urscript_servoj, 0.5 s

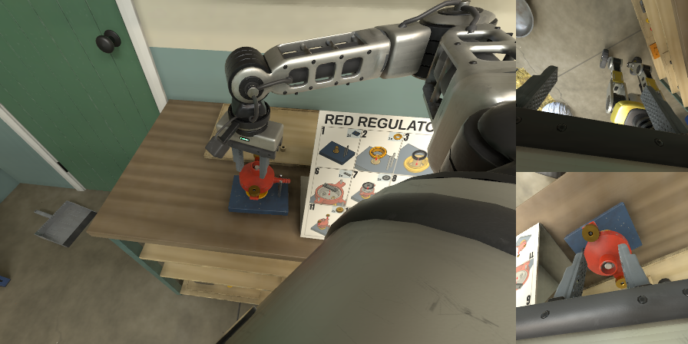R joints 78 65 -88 125 -100 85 122, 350 -247 963, 1 -1 -100, 88 47 0, 43. L joints -3 124 36 118 -45 97 -137, 292 278 1247, 0 0 -100, 0 -100 0, 110. Torso joints 476. Base. Head -41 51. Camera 97 -49 1343, 48 -41 -77, -65 -76 0
servoj([1.3564, 1.1392, -1.5426, 2.1830, -1.7486, 1.4907, 2.1326]) # right
rq_move(156) # right
servoj([-0.0564, 2.1655, 0.6311, 2.0578, -0.7855, 1.7004, -2.3862]) # left
rq_move(0) # left
set_torso([0.476])
set_base([0.000, 0.000, 0.0000])
set_head([-0.7076, 0.8864])

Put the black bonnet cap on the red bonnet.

servoj([1.4608, 1.0261, -1.5708, 1.7297, -1.7127, 1.4970, 1.7472]) # right
servoj([-0.0548, 2.1701, 0.6348, 2.0488, -0.7796, 1.7071, -2.3895]) # left
set_torso([0.472])
set_base([0.000, 0.000, -0.0003])
